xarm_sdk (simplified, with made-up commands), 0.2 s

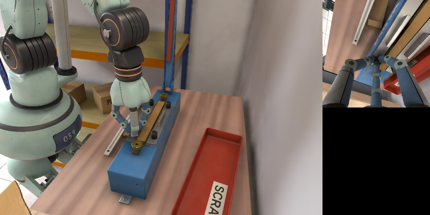R 357 -95 101, 0 1 -100, 100 6 0, 9, tips 0 -13 146, 12 7 147, -10 5 146. Base. Camera 570 -490 453, -28 79 -54, 94 33 1
arm.set_servo_cartesian([357.0, -94.6, 100.9, 179.8, -0.4, 93.3])
arm.set_gripper_position(55)
arm.move_thumb(0.0, -12.9, 146.1)
arm.move_index(11.6, 7.5, 146.7)
arm.move_middle(-9.9, 5.2, 146.1)
base.move(0.0, 0.0, 0.0)

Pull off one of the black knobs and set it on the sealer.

arm.set_servo_cartesian([357.0, -93.6, 106.9, 179.8, -0.4, 93.3])
arm.set_gripper_position(131)
arm.move_thumb(0.0, 12.1, 130.1)
arm.move_index(-19.4, -13.5, 119.7)
arm.move_middle(20.1, -9.8, 121.1)
base.move(0.1, 0.0, 0.0)
